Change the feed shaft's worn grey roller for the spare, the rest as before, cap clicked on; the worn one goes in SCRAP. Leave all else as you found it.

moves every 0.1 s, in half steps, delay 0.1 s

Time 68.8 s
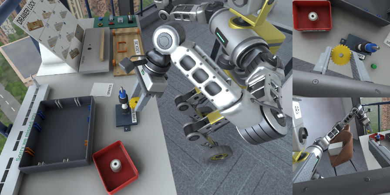C550 R515562460524507403403504476110e530624522 L489603332461591490473500596040e563591306

L443474568498516501500
L450500560498512501500
L470518537500508500500
L486524516
L497516504501500502500
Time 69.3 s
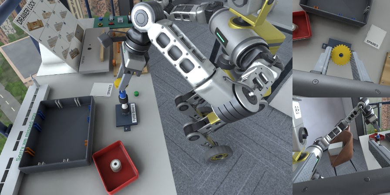C550 R515562460524507403403504476110e530624522 L479603345460592493483500598040e553589314

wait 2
L500500500
hold
L500504500
L497506499
L497512499
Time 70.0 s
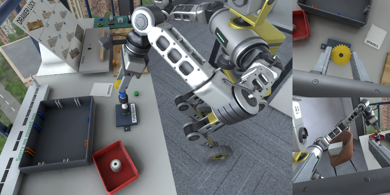C550 R515562460524507403403504476110e530624522 L479604345460591493482500598040e553589314

L500516500
L500520500
L500522500
L500518500
L500514500
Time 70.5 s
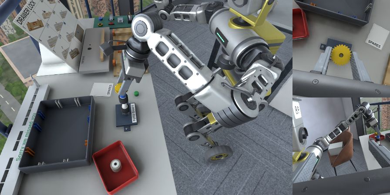C550 R515562460524507403403504476110e530624522 L478609345460591493482500598040e553592313

L500510500
hold
hold
L500502500500500500519
hold
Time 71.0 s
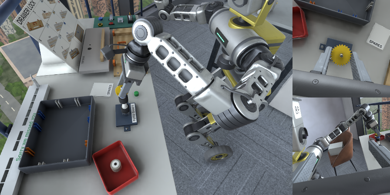C550 R515562460524507403403504476110e530624522 L478610345460591493482500598040e554593312

hold
hold
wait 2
L500482500
L502462504
L508446523500504500500
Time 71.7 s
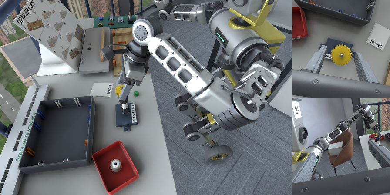C550 R515562460524507403403504476110e530624522 L478608345460591493482500598059e553591313

L515448549500508500500
L523482574500512500500
L527524585500516500500
L524562575500516500500
L518586560500516500481
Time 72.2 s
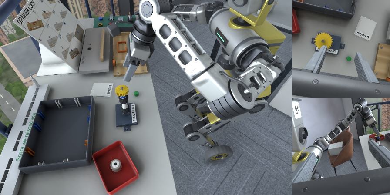C550 R515562460524507403403504476110e530624522 L484605361459591497492500600059e550590317

L514600543502514499500
L511602533502512499500e504540486
L508594523500510500500e505536488
L507578517500506500500
L502556508
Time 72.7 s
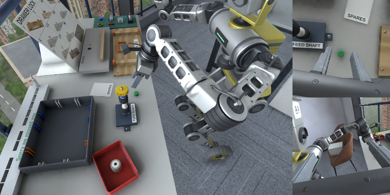C550 R515562460524507403403504476110e530624522 L487630371459591501503500600040e550601314

L501534502
L500516500
hold
hold
hold
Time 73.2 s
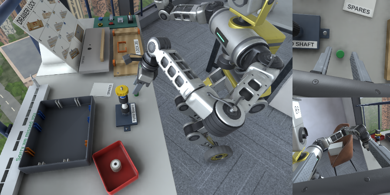C550 R515562460524507403403504476110e530624522 L487636371459591501503500600040e550603314

L501518502
L501536502
L501540502
L500530500
L500518500
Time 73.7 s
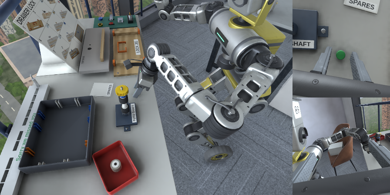C550 R515562460524507403403504476110e530624522 L487643372459591501503500600040e551606313

hold
hold
L502500499500500500460
hold
hold
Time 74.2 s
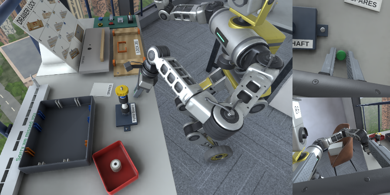C550 R515562460524507403403504476110e530624522 L487644372459591501503500600019e551607313

hold
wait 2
L500482500
L500460500
L498428496
L496404488500498500500
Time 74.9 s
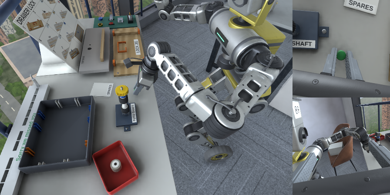C550 R515562460524507403403504476110e530624522 L487636371459591501503500600019e550603313

L492392481500492500500
L491392475499488498500
L489394467499488498500
L487398459500488500500
L481416438500486500500
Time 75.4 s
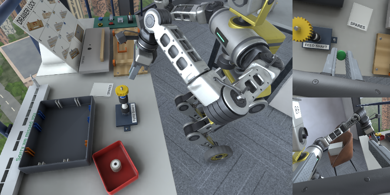C550 R515562460524507403403504476110e530624522 L485608364460592498494500600019e549590317

L474440421500484500500
L472476417498484501500
L475502427498486501500
L485520454
L493524479
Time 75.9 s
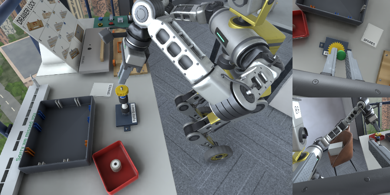C550 R515562460524507403403504476110e530624522 L479602345461592493482500598019e552588315

L498516496
hold
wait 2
L500502500
L500506500
L502512499
